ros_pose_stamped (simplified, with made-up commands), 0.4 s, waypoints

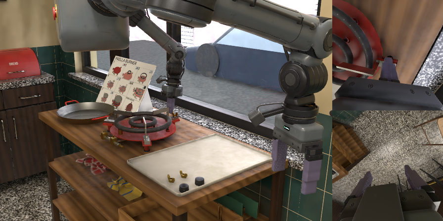R 336 -519 1117, 0 0 -100, 0 -100 0, 94. L 414 555 933, -13 -5 -99, 93 35 -14, 0. Base. Camera -124 -1126 1484, 28 91 -30, 95 -30 -1
right_pose: {position: {x: 0.3360, y: -0.5189, z: 1.1170}, orientation: {x: -1.000, y: 0.000, z: 0.000, w: 0.000}}
right_gripper: {position: 0.0940}
left_pose: {position: {x: 0.4141, y: 0.5551, z: 0.9330}, orientation: {x: -0.566, y: -0.821, z: 0.059, w: 0.039}}
left_gripper: {position: 0.0000}
base: {forward: 0.0000, left: 0.0000, turn_left: 0.000}

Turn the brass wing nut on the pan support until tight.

right_pose: {position: {x: 0.3366, y: -0.5187, z: 1.1174}, orientation: {x: -1.000, y: 0.000, z: 0.000, w: 0.000}}
left_pose: {position: {x: 0.4491, y: 0.5584, z: 0.9328}, orientation: {x: -0.566, y: -0.821, z: 0.058, w: 0.040}}
base: {forward: 0.0001, left: 0.0000, turn_left: 0.000}
